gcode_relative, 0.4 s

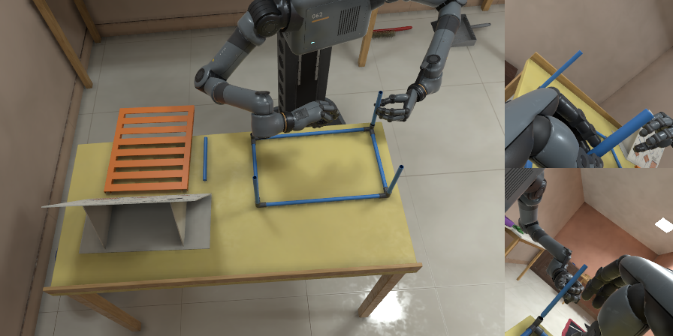R 410 -141 952, 3 65 -76, 2 76 65, 42, tips 17 17 124, 26 76 124, 6 76 125, -13 40 67. L 410 58 914, -24 -97 -5, -97 24 2, 7, tips 15 -29 124, 24 -53 124, 6 -52 124, -14 -43 56. Base. Camera 1136 -540 2051, -50 10 -86, 30 95 -6

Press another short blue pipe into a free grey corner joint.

T1 G91 G1 X0.0 Y0.0 Z0.0 A0.0 B0.0 C0.0 S41.4
T2 G91 G1 X2.5 Y-9.9 Z-4.2 A6.1 B1.4 C-0.1 S0.0
